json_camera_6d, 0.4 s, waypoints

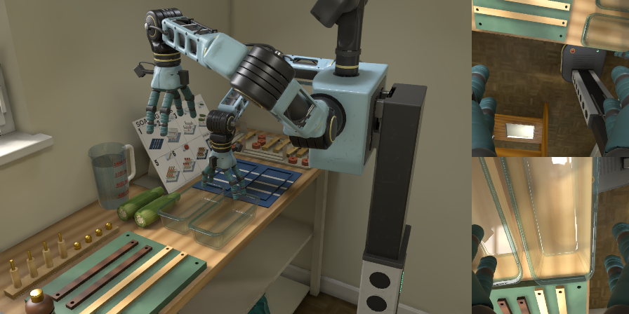R -39 98 1427, 2 91 41, 77 25 -58, 112, tips 19 -70 128, 19 66 130, -19 66 130, -19 -66 130. L -150 -87 1077, 2 91 41, 42 -38 82, 112, tips 19 66 131, 19 -66 131, -19 -66 131, -19 66 131. Base. Camera 824, -2 -91 -41
{"right": {"position": [-0.039, 0.098, 1.427], "rotation": [0.634, -0.331, 0.699, 0.773, 0.248, -0.584], "gripper": 0.112, "thumb": [0.019, -0.070, 0.128], "index": [0.019, 0.066, 0.130], "middle": [-0.019, 0.066, 0.130], "ring": [-0.019, -0.066, 0.130]}, "left": {"position": [-0.150, -0.087, 1.077], "rotation": [-0.907, -0.157, 0.392, 0.422, -0.379, 0.824], "gripper": 0.112, "thumb": [0.019, 0.066, 0.131], "index": [0.019, -0.066, 0.131], "middle": [-0.019, -0.066, 0.131], "ring": [-0.019, 0.066, 0.131]}, "base": [0.000, 0.000, 0.000]}

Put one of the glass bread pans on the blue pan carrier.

{"right": {"position": [-0.030, 0.128, 1.426], "rotation": [0.540, -0.349, 0.766, 0.842, 0.207, -0.498], "gripper": 0.112, "thumb": [0.019, -0.074, 0.127], "index": [0.019, 0.074, 0.127], "middle": [-0.019, 0.074, 0.127], "ring": [-0.019, -0.074, 0.127]}, "left": {"position": [-0.150, -0.087, 1.077], "rotation": [-0.907, -0.156, 0.392, 0.422, -0.380, 0.823], "gripper": 0.112, "thumb": [0.019, 0.066, 0.131], "index": [0.019, -0.066, 0.131], "middle": [-0.019, -0.066, 0.131], "ring": [-0.019, 0.066, 0.131]}, "base": [0.000, 0.000, 0.000]}
